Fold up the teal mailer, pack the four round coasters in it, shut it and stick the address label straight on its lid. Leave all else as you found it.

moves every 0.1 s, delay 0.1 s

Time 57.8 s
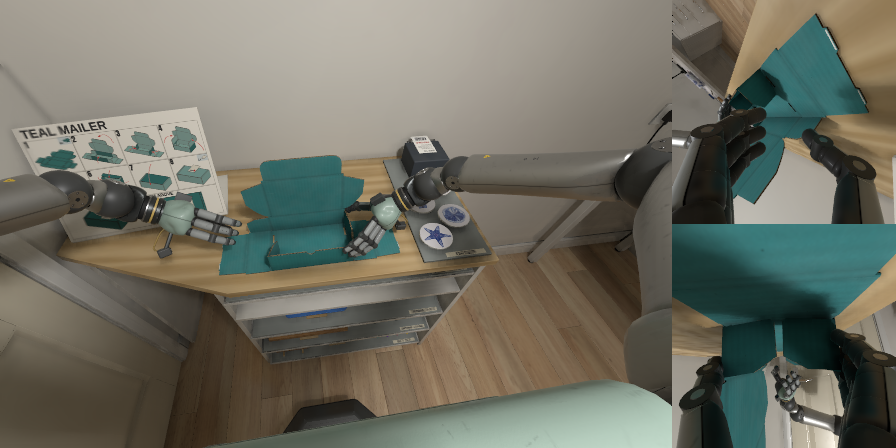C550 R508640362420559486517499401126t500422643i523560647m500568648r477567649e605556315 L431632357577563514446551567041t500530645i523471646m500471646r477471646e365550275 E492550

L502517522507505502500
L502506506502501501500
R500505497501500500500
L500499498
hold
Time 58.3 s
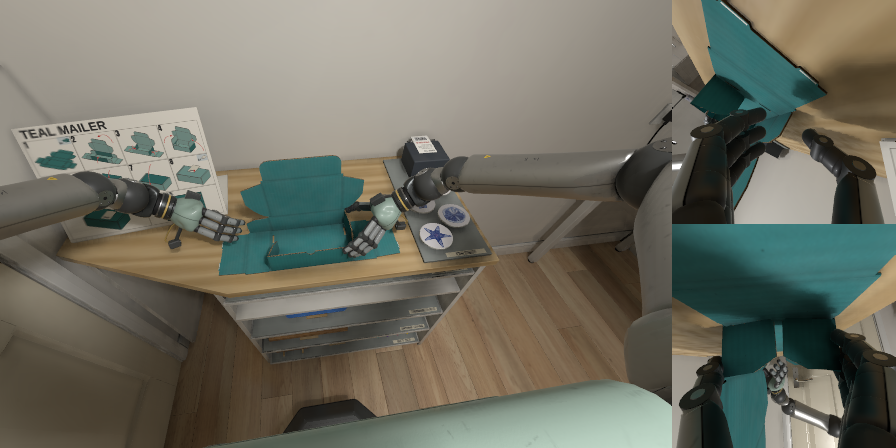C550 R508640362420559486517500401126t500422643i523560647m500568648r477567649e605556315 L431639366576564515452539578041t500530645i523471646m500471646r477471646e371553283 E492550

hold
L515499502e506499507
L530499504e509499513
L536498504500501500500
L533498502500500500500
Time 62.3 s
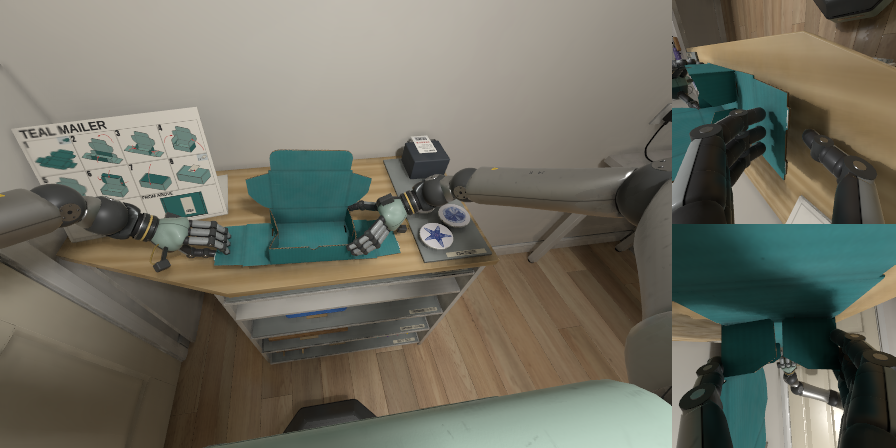C550 R510638362412545485517501401126t500422643i523560647m500568648r477567649e609561312 L425641349568572515428569497042t500531645i523471646m500471646r477471646e362552269 E492550

L514499501500499500500
L518499501
R501501498500500500500 L517499500
R499503498501500496500 L511496500
R496505498502500492500 L504493500
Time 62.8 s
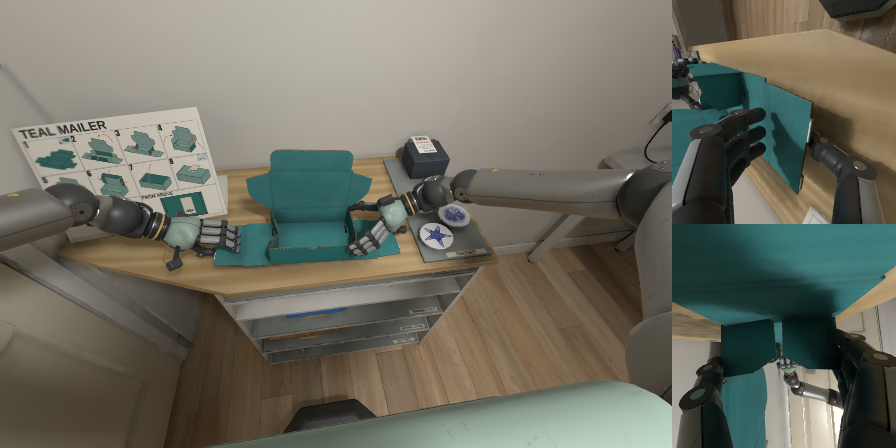C550 R510638362412545485517500401126t500422643i523560647m500568649r477567649e609561312 L432640350568572515428569496042t500531645i523471646m500471646r477471646e363553271 E492550

R495506498502500490500 L502492499
R495506498502500490500 L503490499
R497505498501500494500t500525508m500479504r500484504 L508485501
R499504498501500498500 L515480502
L520475503
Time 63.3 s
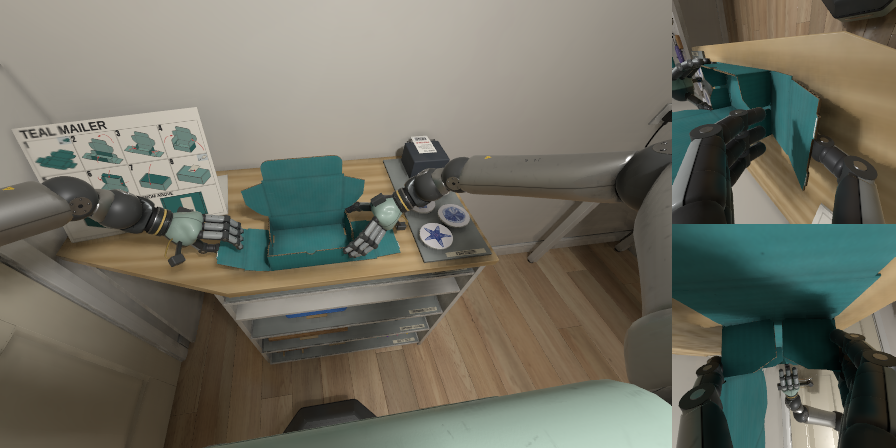C550 R508640362420558486517499401126t500422643i523559647m500568648r477567649e606556315 L434636350568572516428569496042t500531645i523471646m500471646r477471646e363552271 E492550

L522473503500500501500
L526473503500500503500t500498500
L528477503499500505500e512486517
L531482504499500505500e513485520
L533486505499500504500e516487522
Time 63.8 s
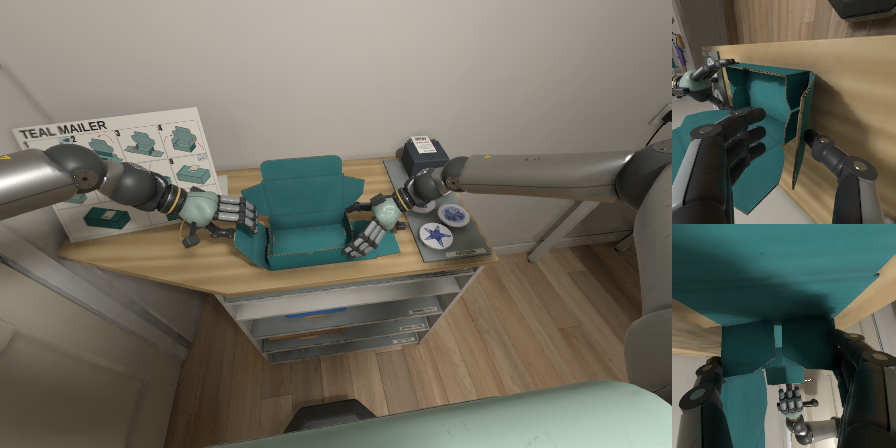C550 R508640362420559486517499401126t500421643i523559647m500568649r477567649e606556315 L447622352565575515425566496043t500532645i523471646m500471646r477471646e365546275 E492550

Re497500501 L536490505499500504500t500496500
Rt500536509m500487503r500489503 L539493506500500505500
L539499506500500505500t500490500
L538507506499500505500t500488499
L533516505499500507500t500484499
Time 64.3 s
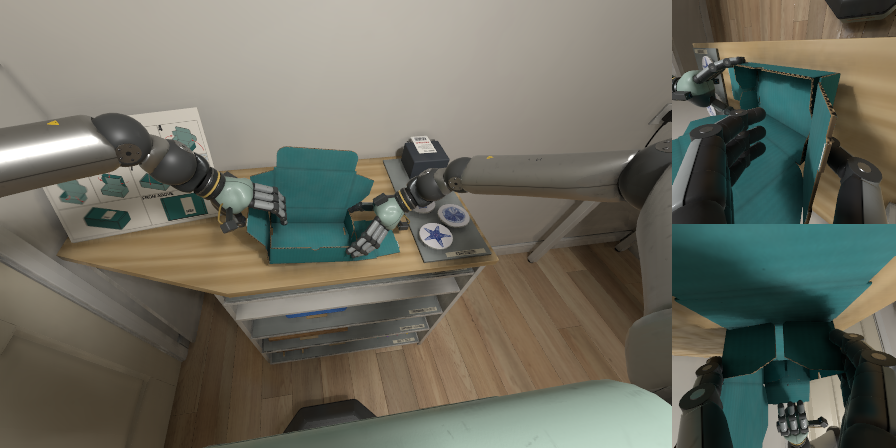C550 R510640362420558487516499401126t500422643i523559648m500571647r477571648e606556314 L463619355555582515418557494051t500540646i523471646m500471646r477471646e375540287 E492550

R490503495 L534526503499501508500t500481498
L532535502499501510500t500477498
L528536501499501510500t500469497
L523521499500501503500t500459496
L519511497t500453495
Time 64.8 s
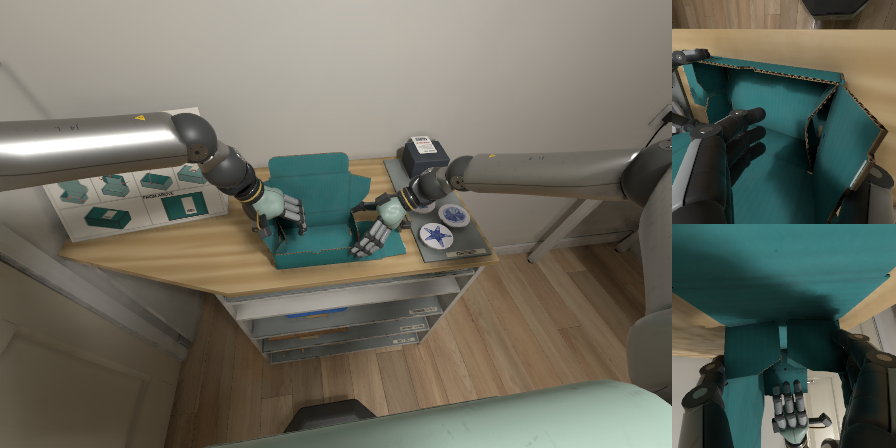C550 R512640363421560487517500401126t500427645i523563646m500573646r477573648e606555315 L470631357534593513407535490067t500556645i523471646m500471646r477471646e392539301 E492550

Lt500449493
Lt500448492
Lt500449491
Rt500523506i500488502m500486504r500488503 L520503498t500481499i500501500m500501500r500501500
Rt500508502i500496501m500495501r500496501 L511485497501502488500t500492500m500500501r500500501e483502489
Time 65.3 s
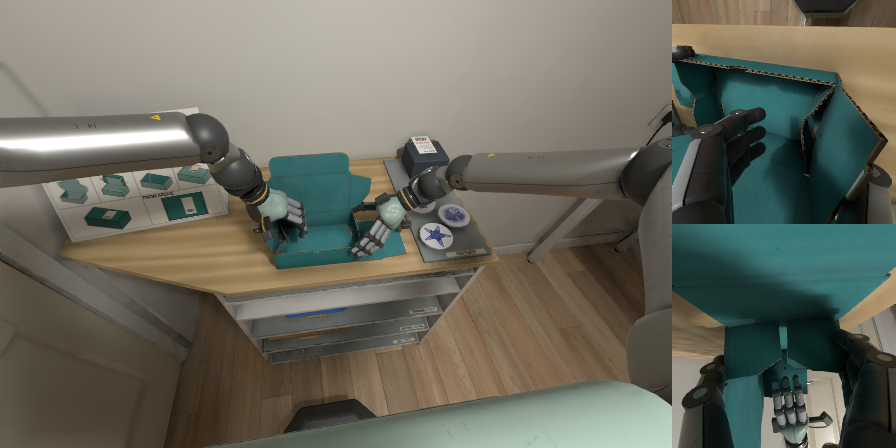C550 R512640363422561487516500401126t500427645i523563646m500573646r477573648e607554315 L469632357530595514405531490063t500552645i523471646m500471646r477471646e394538302 E492550

Rt500499500i500501500m500501500r500501500 L497465496502502483500t500488500i500503500m500503500r500503500e466497475
L475460494502502483500t500475499i500508498m500508498r500508498e455498464
Rt500500501i500501500m500500501r500499500 L456468493502501486500t500473499i500508498m500509497r500509497e454502459
Rt500501501i500502500r500498500 L444482491501501489500t500484500i500504499m500505499r500505499e458506458
Rt500499500i500504500m500501499r500500499 L444493491501501492500t500487498i500508499m500508499r500508499e468506463
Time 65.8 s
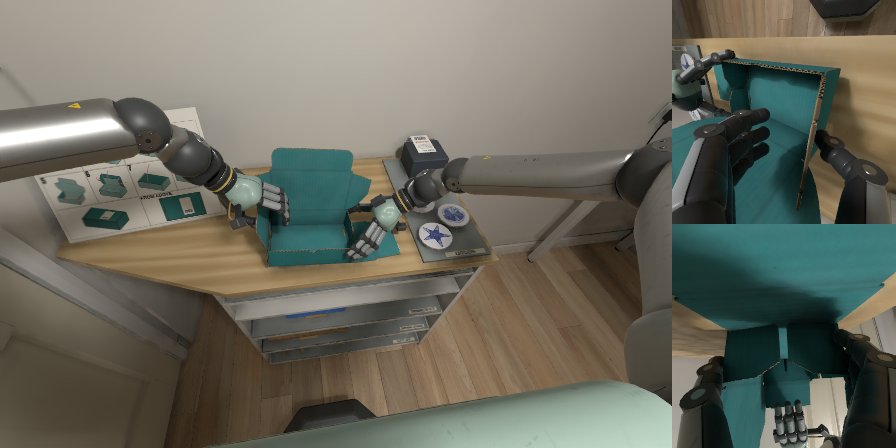C550 R508641361420559486517500401126t500423644i523563646m500576645r477577646e605555315 L460618355548587514413549493044t500539644i523477645m500478645r477478645e377536288 E492550

Rt500497498i500509500m500505497r500505497 L465499494t500489498i500509499m500509499r500509499e483506479
Rt500496498i500511500m500505496r500506496 L491500498500500498500t500488497i500510499m500509499r500509499e496503495
Rt500497498i500514498m500504497r500505497 Lt500489498i500509499m500509499r500509499e501501502
Ri500507498m500501499r500503498 Lt500500503i500489503m500489503r500488503
Ri500502499m500499501 Lt500504504i500487503
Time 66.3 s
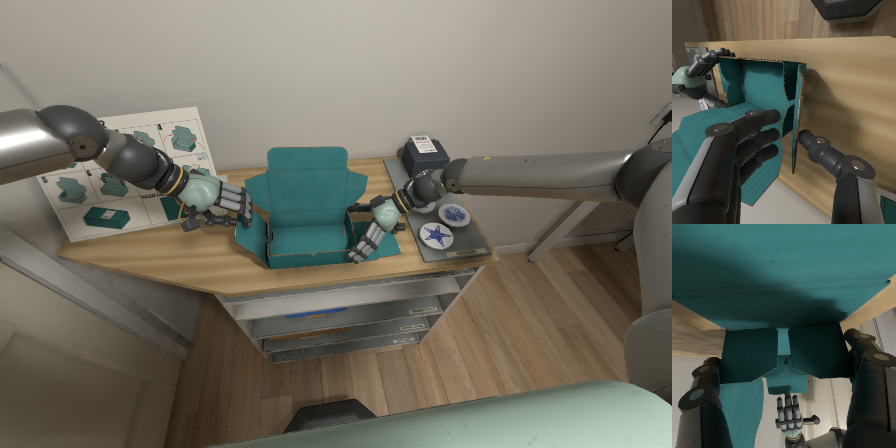C550 R508641361420559486517500401126t500418641i523577645m500581642r477583642e606556315 L445616353555582515417556494017t500523642i523488644m500489644r477489644e368538277 E492550

Rr500499500 Lt500506504m500487502r500487502
Ri500499500
Rt500507504i500495502r500497501 L500499498t500502501
R500499499t500516507i500490504m500494502r500494503
Rt500526509i500486505m500489504r500488505 Lt500499500
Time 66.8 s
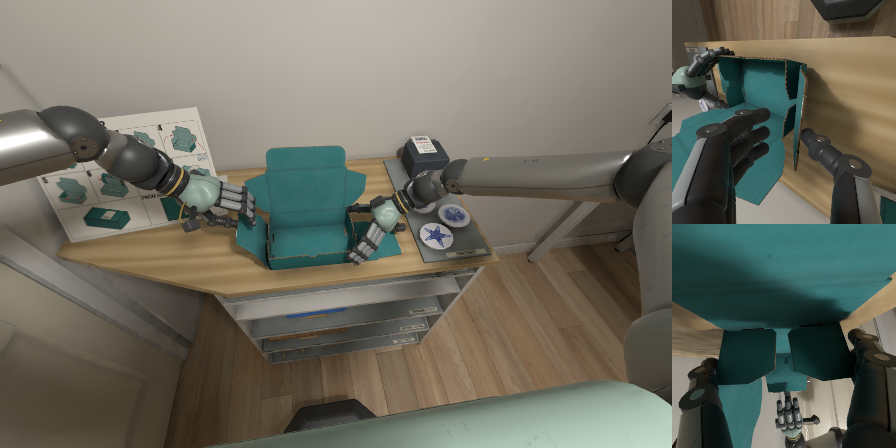C550 R508641361420559486517500401126t500417641i523577645m500582642r477584641e606556315 L445616353555583515417556494035t500529646i523476647m500476646r477476647e368538277 E492550

R499499498t500528508i500485504m500486505r500486506 L500499499
Rt500518505 Lt500498499
Rt500512504i500492502m500491504r500493503
Rt500506502i500496501m500495503r500497502 Lt500498499
Rt500502501i500499501m500497502r500499501 Lt500498499
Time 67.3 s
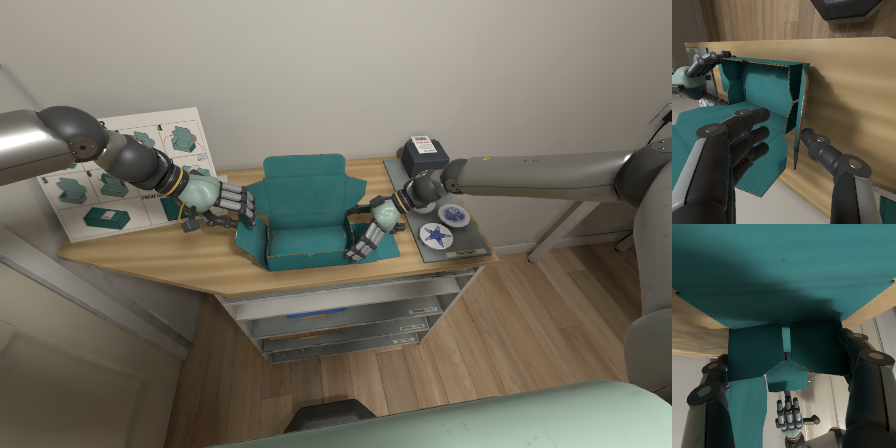C550 R508641361420559487517500401126t500430646i523568648m500577644r477577644e606556315 L445616353555583515417556494035t500528646i523475647m500475646r477475646e368538277 E492550

Rt500499500i500501500m500498501r500500501
Rt500498500i500502500m500498501r500501500 L501502498500500499500t500500499i500498500m500498500r500498500
Rt500498499i500502499m500499500 L507510496501502493500t500504499i500495500m500495500r500495500
Rt500500501i500501499m500497501r500499500 L514515494502503489500t500506499i500495500m500495500
Rt500501500 L520508496
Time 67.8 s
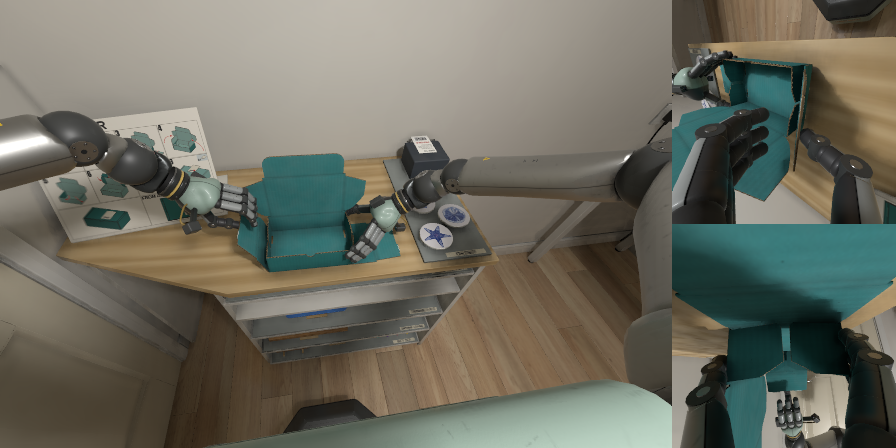C550 R508641361420559486517500401126t500426645i523569648m500578644r477579644e605556315 L447618352558580514420559495036t500528645i523474647m500474647r477474647e367541277 E492550

Rt500501500m500498501 L525497500500500500500t500504500
L528493503500500503500
Rr500500501 L529493503500500504500
Ri500501500 L529494503500499504500
Rt500500501 L528496504499499504500t500499500e522491523
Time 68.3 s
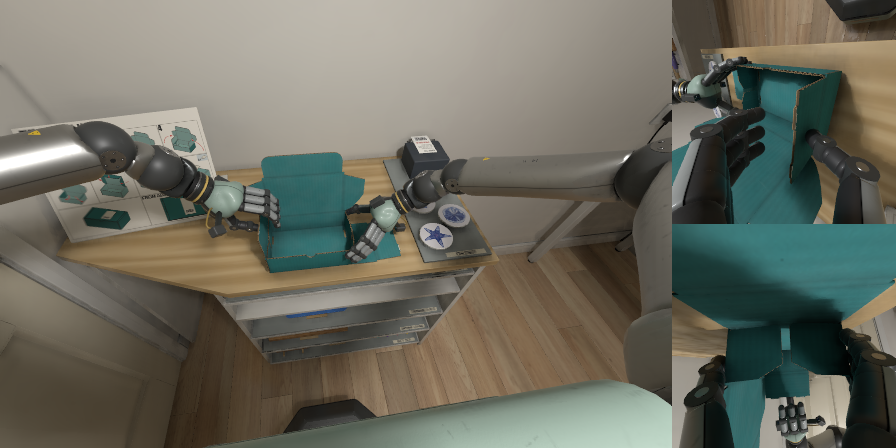C550 R508641361420559486517500401126t500425645i523570647m500578644r477579644e605556315 L460618353560579514421561496046t500534645i523470647m500470647r477470647e371542283 E492550

Rm500498501 L527504503499500505500t500498500
L524509503500500505500t500497500
Rr500499500 L513507501t500496500
L504502500t500496500
L499500499500500500500t500496500
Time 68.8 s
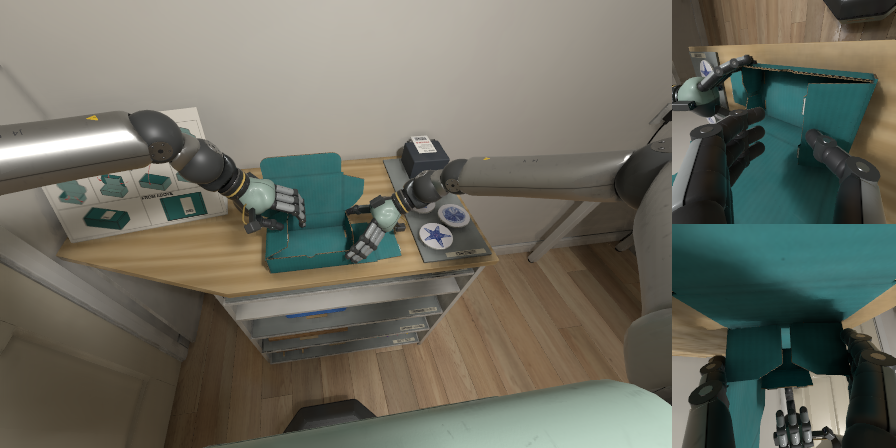C550 R508641361420559486517500401126t500423645i523571647m500578644r477580644e605556315 L472620354553584513416554495046t500534645i523470647m500470647r477470647e381540292 E492550

Rt500502500
Rm500499501 Lt500497500
L502502499500500501500
L505513500500499505500
L508524500499499510500
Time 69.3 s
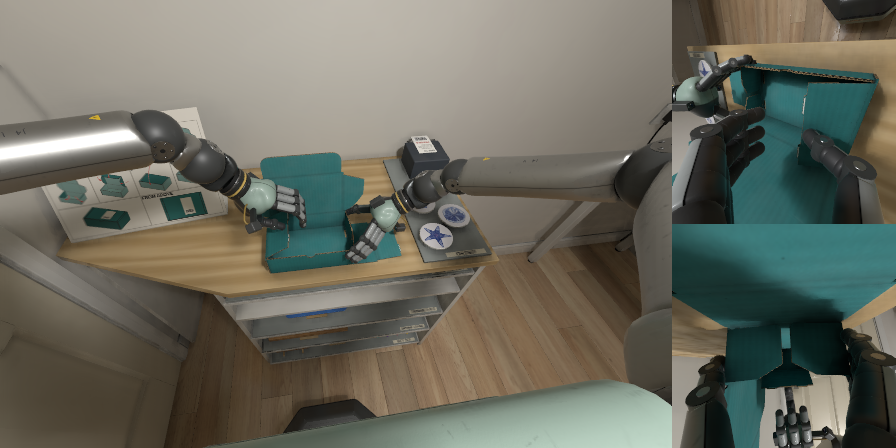C550 R508641361420559486517500401126t500424645i523571647m500579644r477579644e605556315 L472621354552584513416553495043t500531645i523470647m500470647r477470647e382539293 E492550

L507529500498499512500
L504527500498499512500t500502501
L501515499
R500499499 Lt500503501
Lt500503500
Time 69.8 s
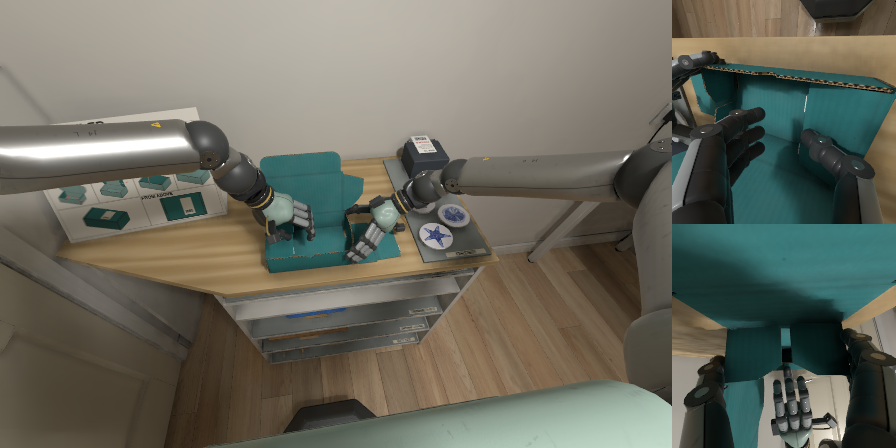C550 R507641361420559486517500401126t500424644i523571647m500579644r477580644e605556314 L474633355537592512408537493041t500529645i523470647m500470647r477470647e392541301 E492550

Lt500503500
Lt500504500
hold
L497495499t500499500i500503500m500502500r500502500e498494498
L487476498501500495500t500499500i500501500m500501500r500501500
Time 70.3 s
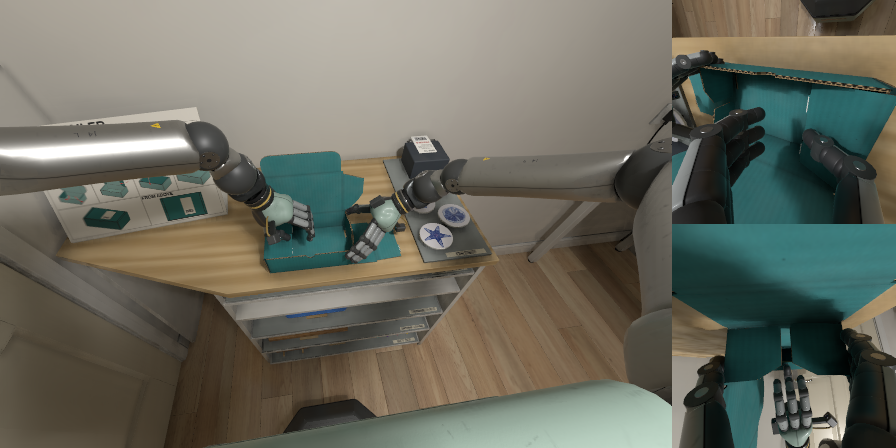C550 R508641361420559486517500401126t500424644i523571647m500579644r477580644e605556315 L474633355537592512408538493043t500531645i523470647m500470647r477470647e393541301 E492550

L475458497502501491500t500493498i500504499m500504499r500504499
L460458495502501489500t500484496i500509498m500509498r500509498
L450470493501501490500t500475491i500514496m500513497r500513497
L445485493501501492500t500477491i500513496m500513497r500513497e465502462
L448494493500501494500t500509504i500496502m500497502r500497502e475503469
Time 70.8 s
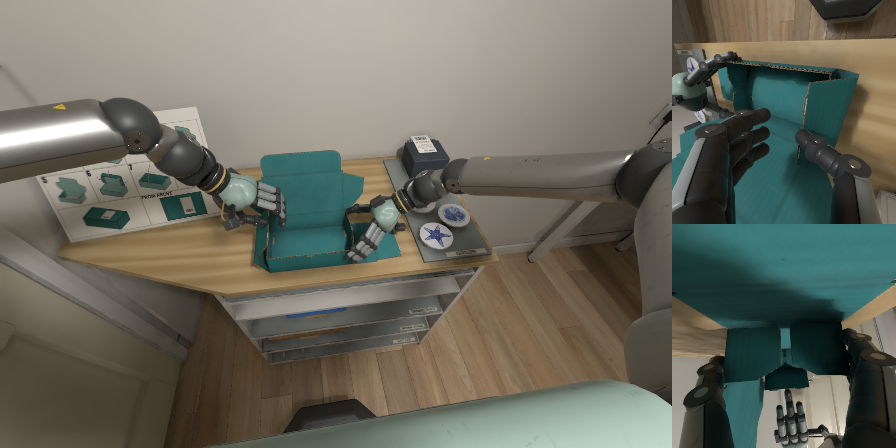C550 R508641361420559486517500401126t500423644i523571647m500579644r477580643e606556315 L459616353549586514414551495022t500518642i523479645m500478645r477478645e376537286 E492550

L470498495500501497500e488503484
Lt500518507i500491503
L501499500500500500500
Lr500498500
hold
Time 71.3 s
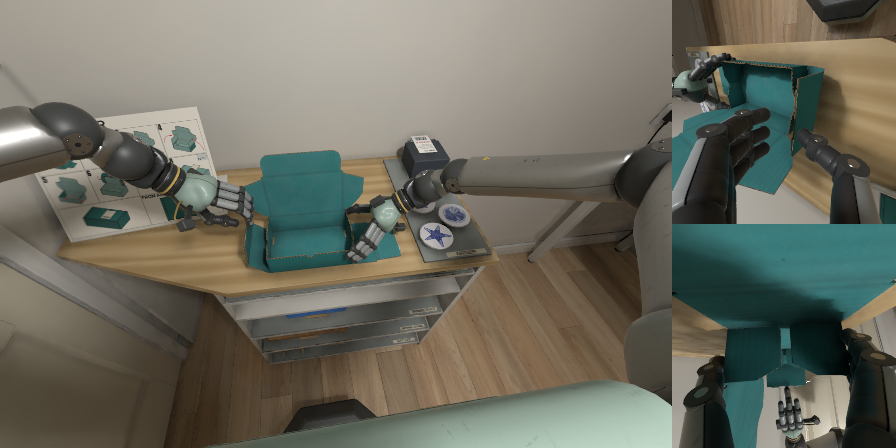C550 R508641361420559486517500401126t500423644i523571647m500579644r477580643e606556315 L445615352555583514417556496031t500525645i523475647m500476647r477476647e368537277 E492550

hold
L489502497500500498500
L472507495501500495500
L462515495501501492500
L464523495501501491500
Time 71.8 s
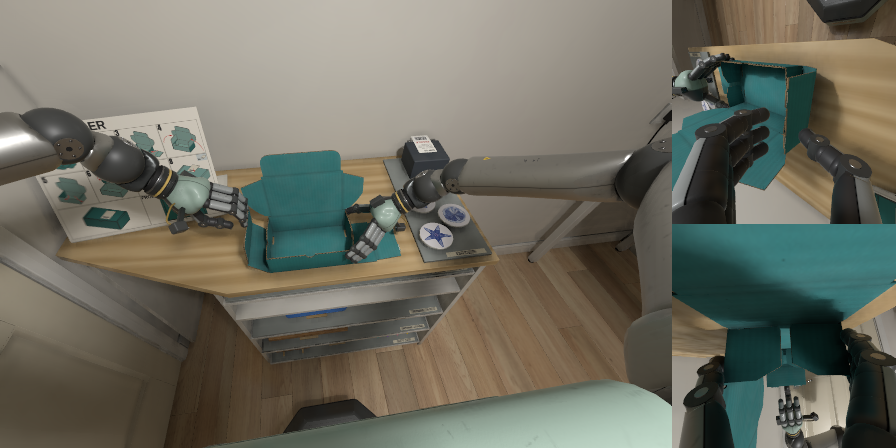C550 R508641361420559486517500401126t500423644i523571647m500579644r477580643e605556314 L439616351557581514419558496033t500526645i523475647m500475647r477475647e365539273 E492550

L479531496501501491500
L498534499502500492500
L515525502501500495500e505515510
L526508503e507505514
L530495503500500502500e508498515
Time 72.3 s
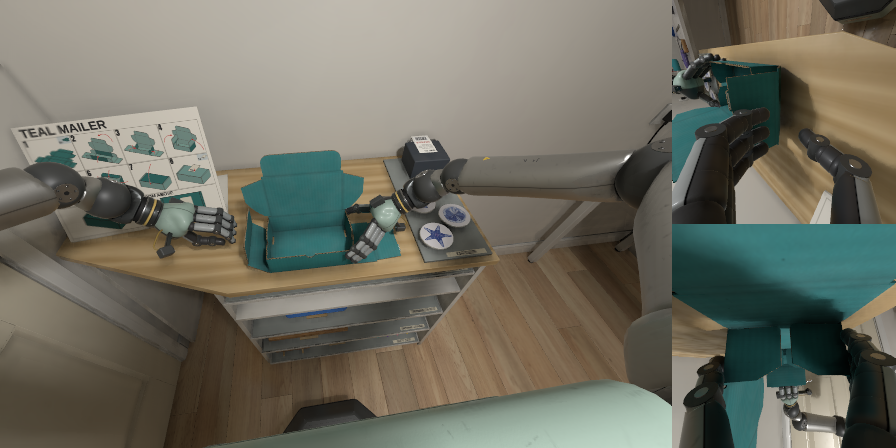C550 R508641361420559486517500401126t500423644i523571647m500579644r477580643e606556315 L433631351569571514429570498033t500526645i523475647m500475647r477475647e363550270 E492550

L532491502500500504500e509495516
L531491503500499506500e511492518
L531496502499499508500e515492522
L530500502499499510500e518491525
L527503502499499512500e522490527
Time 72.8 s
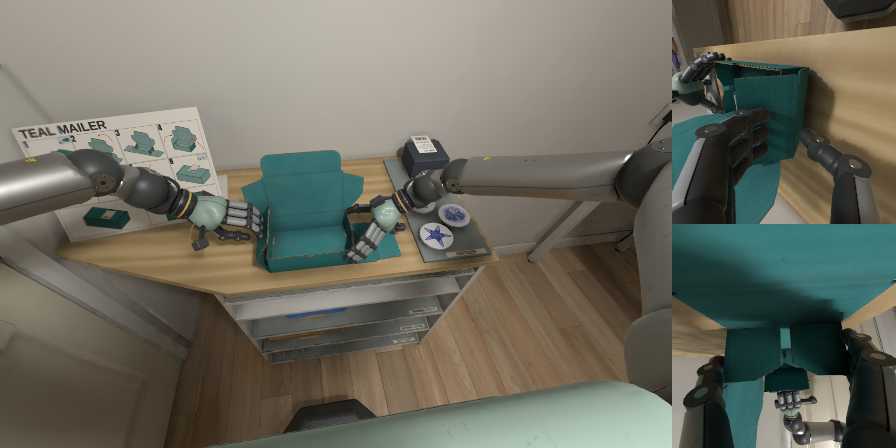C550 R508641361420559486517500401126t500423644i523571647m500579644r477580643e606556315 L449629353563577514423563497033t500526645i523475646m500475647r477475647e368547279 E492550

L522504501498499514500
L514507500498498515500
L509507498498498515500
L506505494498499514500
L504505493498499514500
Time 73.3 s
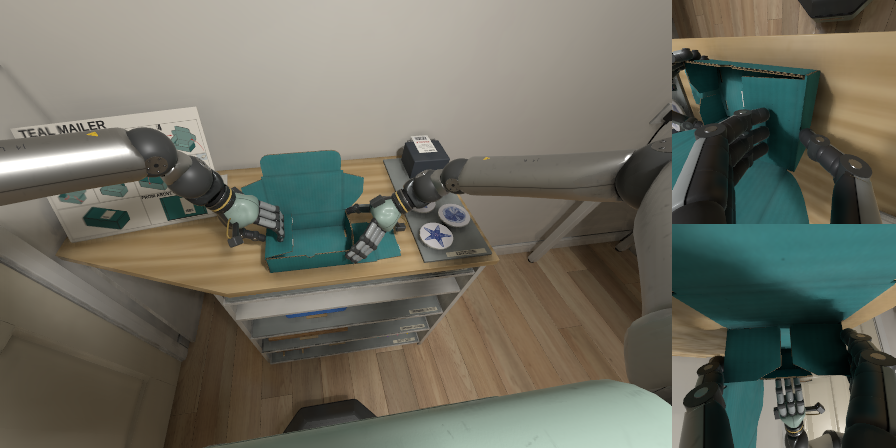C550 R508641361420559486517500401126t500423644i523571647m500579644r477580643e605556315 L458632353540591513409541493034t500527645i523475646m500475647r477475647e380540292 E492550

L503506495499499514500
L503509497499499513500
L503511499498499513500t500499499
L502512499498499513500e534496520
L502513499498499513500t500498499e535497519
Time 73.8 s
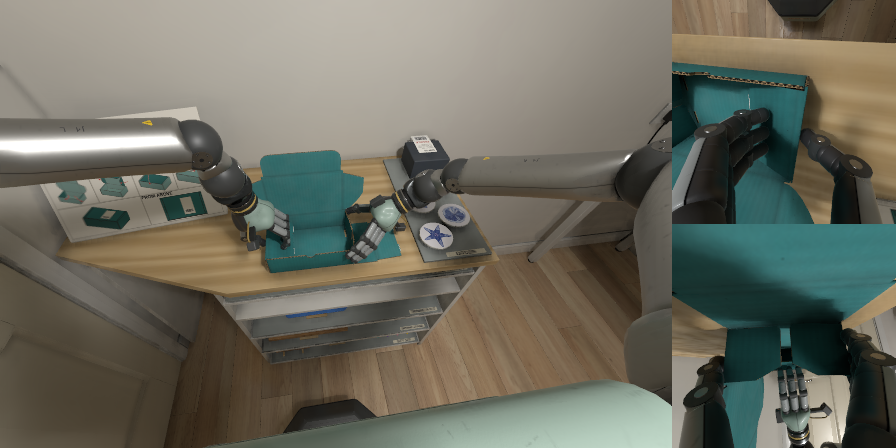C550 R508641361420559486517500401126t500423644i523571647m500579644r477580643e605556315 L459636352516598511402517490034t500528645i523475646m500475647r477475647e394536301 E492550

L501511499499499510500e525500513
hold
hold
L499501499t500499500i500500501
L498505500498500501500t500501500m500501500r500504500
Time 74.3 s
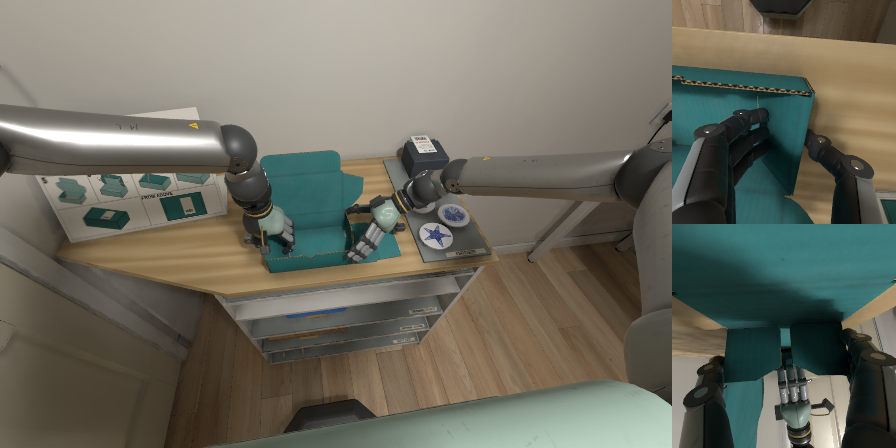C550 R508641361420559486517500401126t500423644i523571647m500579644r477580643e605556315 L459640352502600509401503489035t500528645i523474647m500475647r477475647e403535306 E492550

L497508502497500501500r500505500
L496510503496500502500r500505500
L495509503496500502500t500495499i500504498m500503499r500502499
L495506501t500494499m500503499
L496503499i500504499m500503499
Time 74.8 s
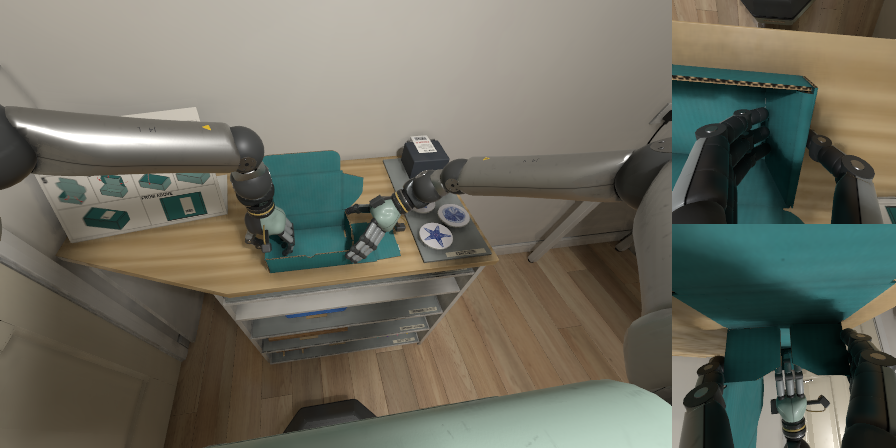C550 R508641361420559486517500401126t500423644i523571647m500579644r477580643e605556315 L458644353500600504401500489034t500528645i523475647m500476647r477478647e407538308 E492550

L495501498r500502500
L496501499t500497500i500502500m500503500
L497501499i500502500r500503500
Rr500498501 L497501499t500497500i500503500m500503500
Lt500496499i500504499m500504499r500504499
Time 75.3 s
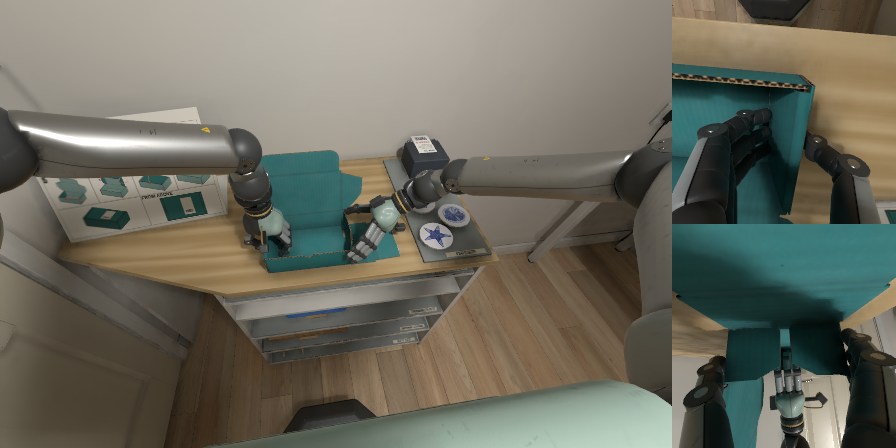C550 R508641361420559486517500401126t500423644i523571647m500578645r477580643e605556315 L457645353500600504401500489026t500522644i523478646m500479646r477479646e407538308 E492550

Lt500495498m500504499r500504499
Lt500495498i500504499m500505499r500505499
Lt500494498
Lt500494498i500505499m500505499r500505499
Lt500493498m500505499r500506499
Lt500492498i500505499m500506499
Lt500490497i500505499r500506499
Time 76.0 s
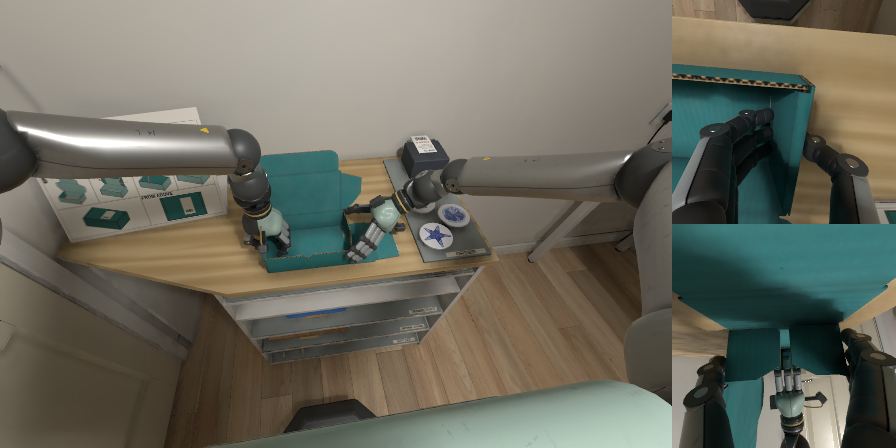C550 R508641361420559486517500401126t500423644i523571647m500578645r477580644e605556315 L456645353500600504401500489022t500521644i523480646m500481646r477481646e406538308 E492550

Li500506499m500506499r500507499
Lt500488496i500506499m500507498r500507498
Lt500488496i500507499m500508498r500508498
Lt500487495i500507498
Lt500486495i500508498m500508498r500509498
hold
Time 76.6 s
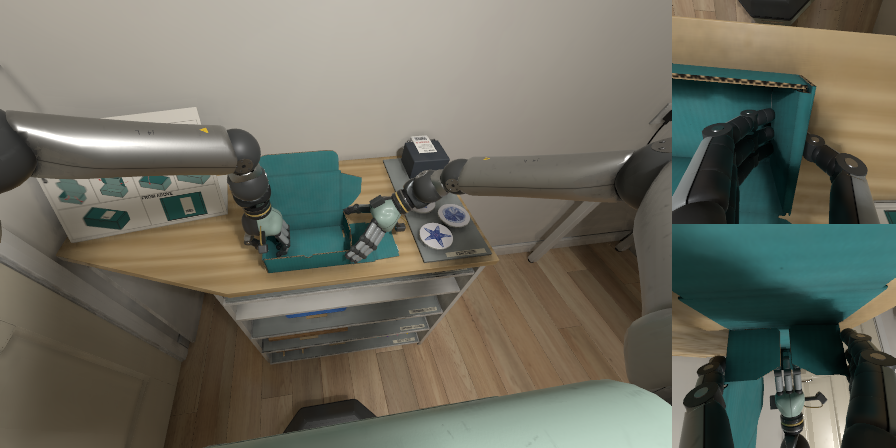C550 R508641361420559486517500401126t500423644i523571647m500578645r477580644e605556315 L456645353500600504401500489020t500520644i523482646m500482646r477482646e406538308 E492550

Lt500484494m500509497r500509497
hold
Lt500482493i500509497m500510497r500510497
hold
Lt500481492i500510497r500511496
hold
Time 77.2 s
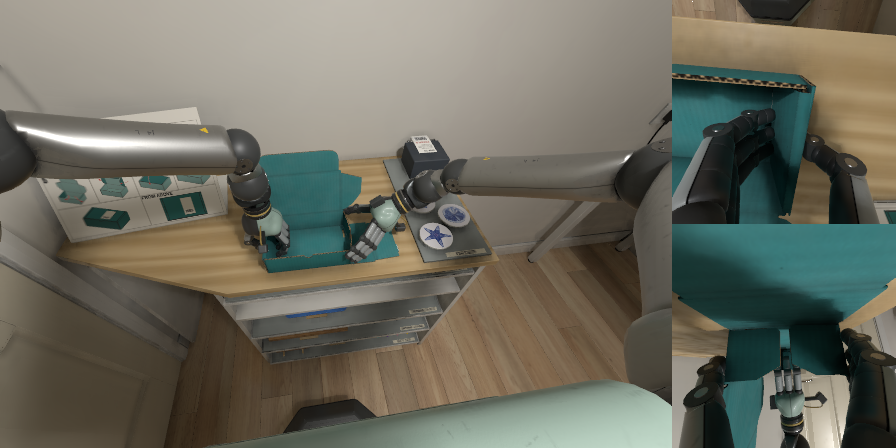C550 R508641361420559486517500401126t500423644i523571647m500578645r477580644e605556315 L456645353500600504401500489019t500519644i523482646m500483646r477483646e406538308 E492550

Lt500480491i500510496m500511496
Lt500479490i500511496m500512496r500512496
Lt500478490i500511496r500512496
L500499499
hold
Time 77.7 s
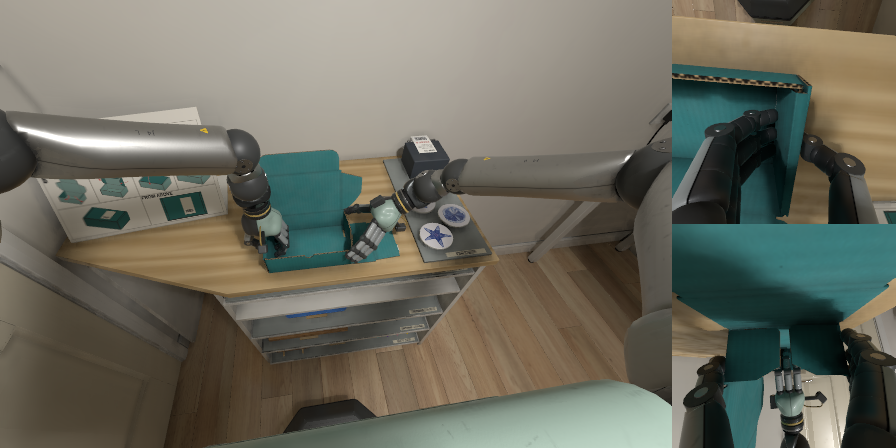C550 R508641361420559486517500401126t500423644i523571647m500578645r477580644e605556314 L456645353500600503401500489013t500516643i523486645m500486645r477486645e406538308 E492550

Lt500480491i500509498m500509497r500510497
Lt500484493i500508498m500508498r500509498
Lr500510497
Lt500483492i500509496m500509497
Lt500482491i500510496m500510496r500511496
Lm500510497
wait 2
Rt500501501r500499500
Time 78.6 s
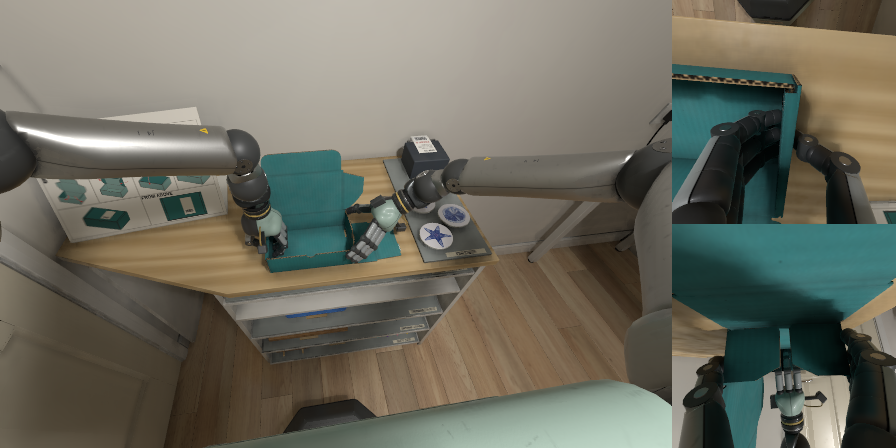C550 R508641361420559486517500401126t500422644i523571647m500579645r477580643e605556314 L456645353499600503401500489004t500512642i523490645m500490645r477490645e406538308 E492550

Rm500499500
Rt500500499m500501500r500501500
Rt500500499i500501500m500501499
Rt500499499i500502500m500501499r500501499
Rt500498499i500502500m500501499r500501499
Rt500496498i500504499m500504498r500503498
Rt500494497i500507496m500504498r500505497
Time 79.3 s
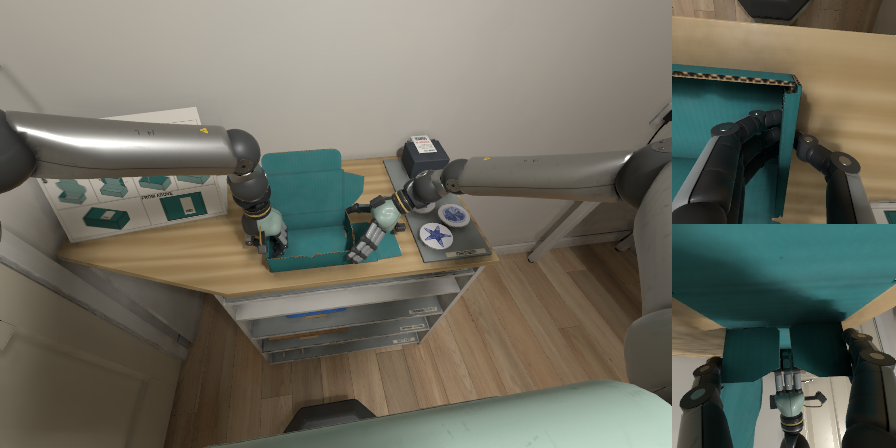C550 R508641361420559486517500401126t500421642i523573647m500581643r477582642e605556314 L456645353500600504401500489004t500512642i523490645m500490646r477490645e406538308 E492550

Rt500494497i500508496m500502499r500504497 Lt500482491i500511495m500509496r500510496
Rt500495497i500506496
Rt500499499m500499500r500499500
Rt500501500r500498501
R504497497m500499500r500497502
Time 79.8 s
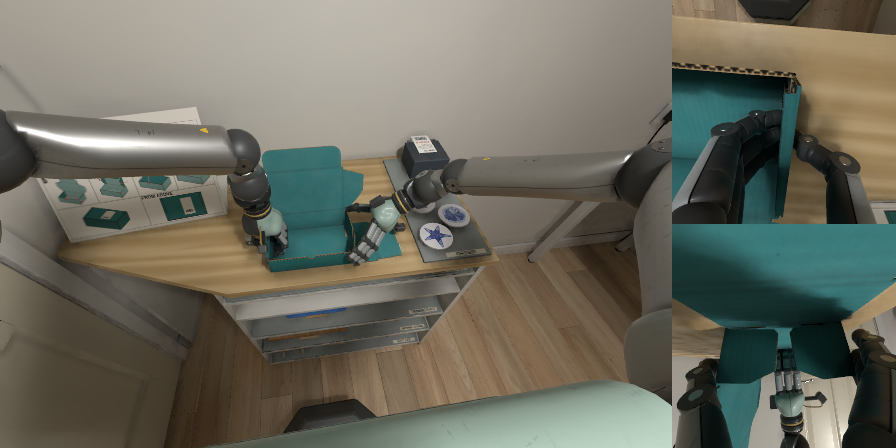C550 R508641361420559486517500401126t500415639i523581642m500583642r477586639e605556314 L456645353500600504401500489004t500512642i523490645m500490645r477490645e406538308 E492550

R520490489499501501500t500501501r500496502
R530481479497501503500r500497502
R516475465494502506500
R492474455491503508500
R474476454490504510500e515507485
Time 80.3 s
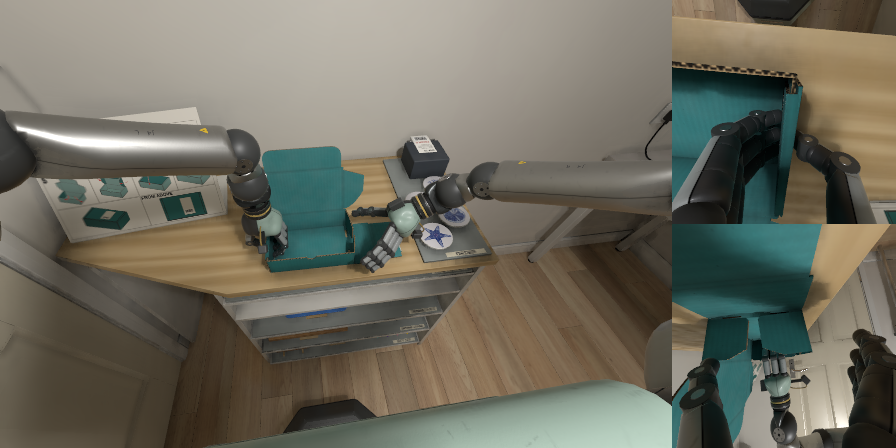C550 R515633349416553485514495401126t500416640i523582642m500582642r477582642e616553306 L456645353500600504401500489004t500512642i523491645m500490645r477490645e406538308 E492550

R466480458489504512500e507511492
R459482461487504513500
R456484465487504514500
R452486467486504515500
R450489472486505515500
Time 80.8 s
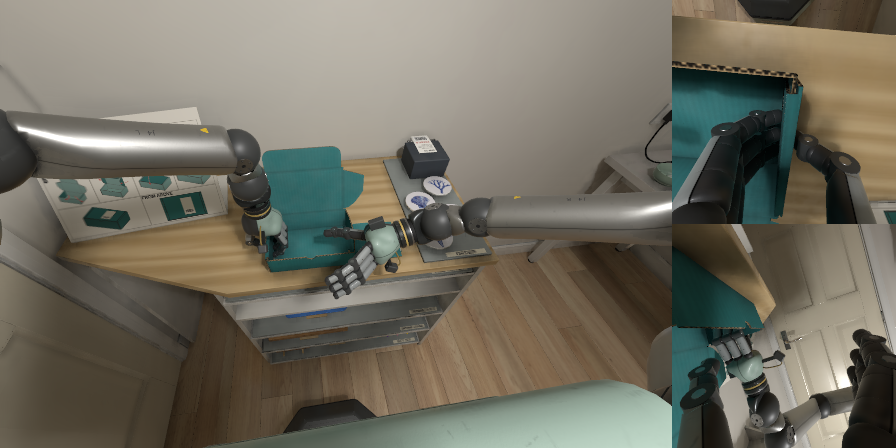C550 R494622328406528483510475404126t500416640i523582642m500582642r477582642e620561301 L456645353500600503401500489004t500512642i523491645m500490645r477490645e406538308 E492550

R447491478485505516500e473537516
R450493483486505515500e470538515
R470497490492504509500e480525508 Lt500483492i500512494
R491499497
R500500499
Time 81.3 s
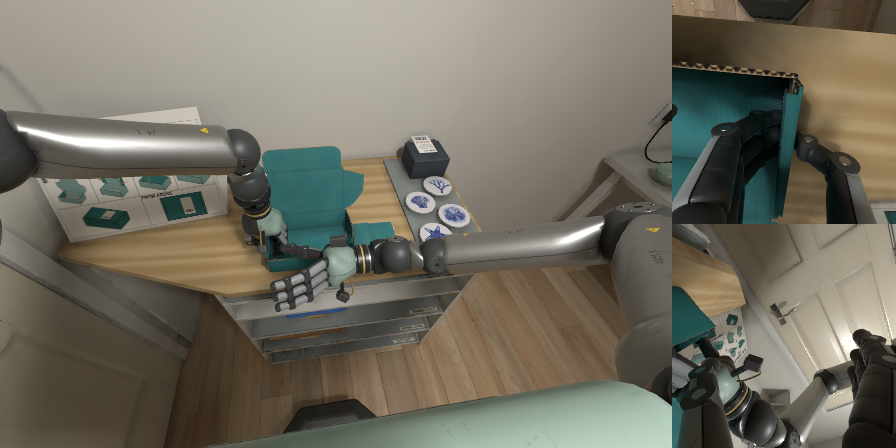C550 R472618320401503487511458410126t500416640i523582642m500582642r477582642e609577307 L456645353500600503401500489004t500512642i523491644m500490645r477490645e407538308 E492550

hold
hold
hold
R499500500
hold
hold
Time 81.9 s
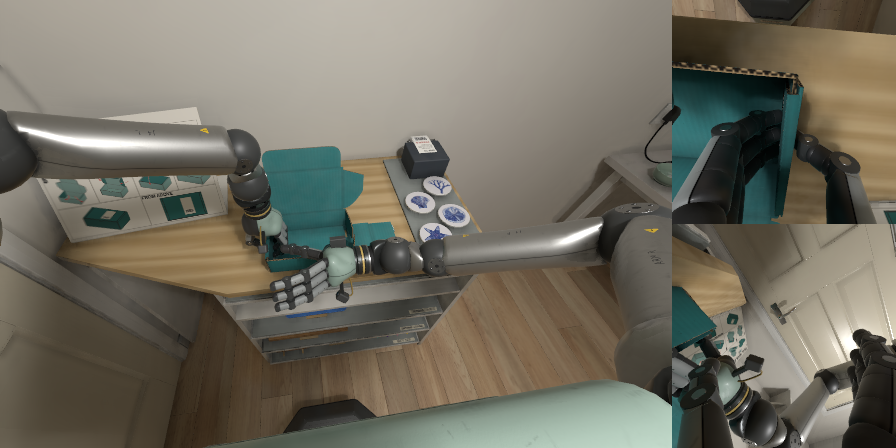C550 R472619320401503487510458410126t500416640i523582642m500582642r477582642e608578308 L456645353500600504401500489004t500512643i523491644m500490645r477490645e406538308 E492550

R497500499
R485503498 L500501499
R473505499500501500500 L500502499
R470508503 Lt500482492i500513494
R475512508
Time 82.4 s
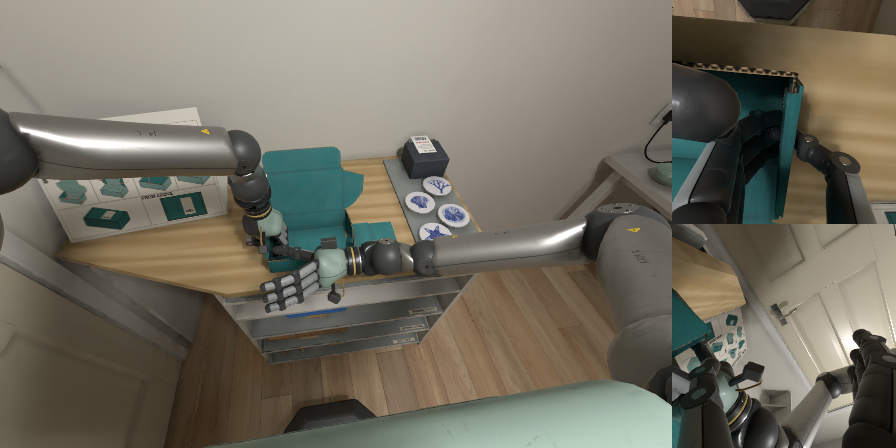C550 R465620320401503487510458410126t500416640i523582642m500582642r477582642e603581310 L456646354500600504401500489004t500512643i523491644m500491645r477490645e406539308 E492550

R485514506 L499501499
R495515501
R500517499
R501519498
R501518498t500497498
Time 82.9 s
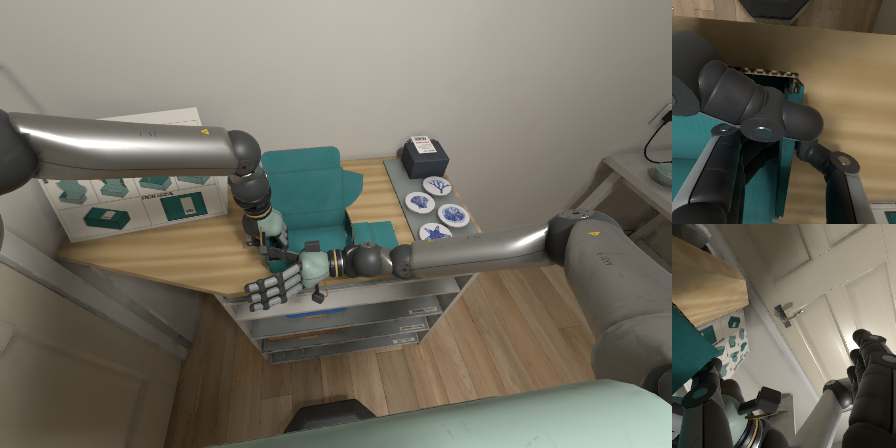C550 R458626323401502488510460409126t500419642i523582642m500582642r477582642e595586313 L456646354500600504401500489004t500512643i523491644m500490645r477490645e406539308 E492550

Rt500494497
Rt500492496
Rt500490495
Rt500489494 Lt500486494i500511495m500507498r500508497
R501514497t500489493 L499500501t500495498i500504498m500502499r500503499
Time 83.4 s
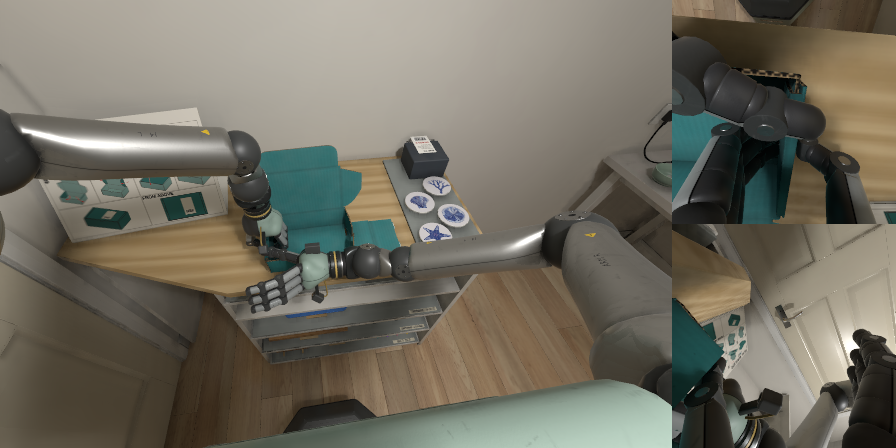C550 R458627324401502488510464407126t500422643i523582642m500582642r477582642e595587313 L456646354500600504401500489004t500512643i523491644m500490645r477490645e406539309 E492550

Rt500488493 L499499503t500501500i500499500m500499500r500499500
R501514498t500487492 L499498505
Rt500487492 L499494506500501500500t500501500r500499500
Rt500486492 L499481504i500499500m500499500
Rt500485491 L500468501t500502500i500497500m500497500r500497500
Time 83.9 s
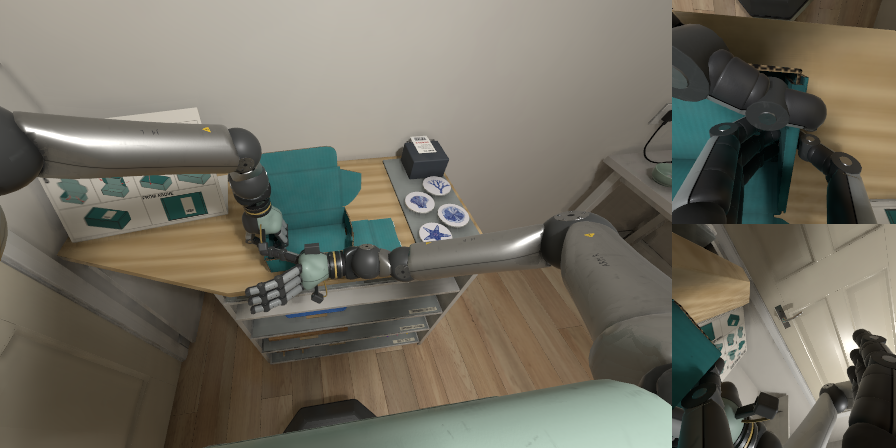C550 R458627324401502488511465407126t500421642i523582642m500582642r477582642e595587314 L456645356499600503401500489008t500514643i523489645m500489646r477489646e407539309 E492550

L500461500t500507500i500493500m500492500r500492500e499476494
Rt500485490 L499464500t500508500i500492501m500492500r500492500e500477494
Rt500485490 L494476500498500500500t500508501m500493501
Rt500484490 L489491500497500499500t500503501i500496502r500496501
Rt500484490 L487501501
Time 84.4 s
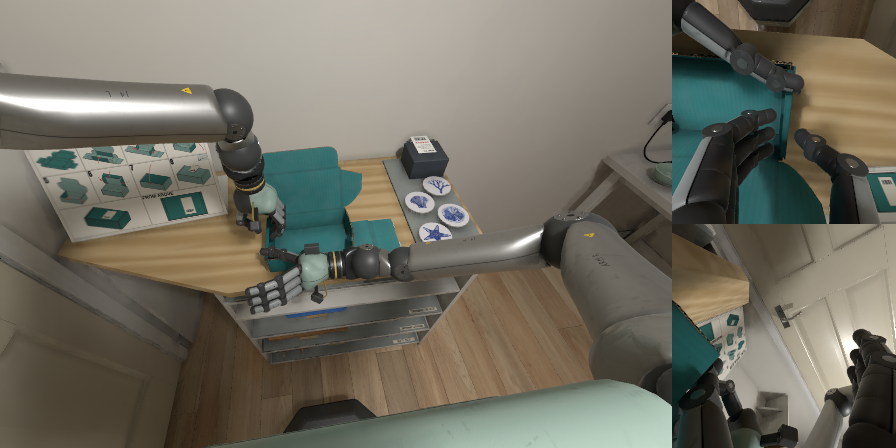C550 R458627323401502488511465407126t500419641i523582642m500582642r477582642e594587314 L455628356500600503401500490023t500522644i523482645m500481646r477481646e406528307 E492550

Rt500484490 L488507500498500500500
L493512500i500499500
Rt500484489 L497514500
L499510500
Rt500484489
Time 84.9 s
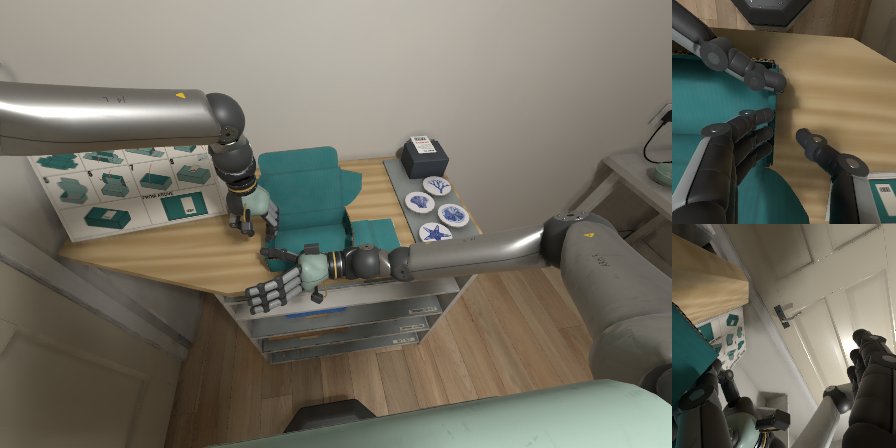C550 R458627323401502488511465407126t500418641i523582642m500582642r477582642e595587314 L451632356500600500401500490026t500523645i523480646m500480646r477480647e404531306 E492550

Rt500483489
Lm500499500
Rt500489494i500499501m500498501r500499501 L498505500
Rt500499500i500496503m500495503r500495503 L498509500r500499500
R503513500t500505503i500492504m500491504r500492504 L498512500i500499501
R509500495491501497500t500507504i500489504m500489504r500489504e509493498 L498512500m500498501r500498501
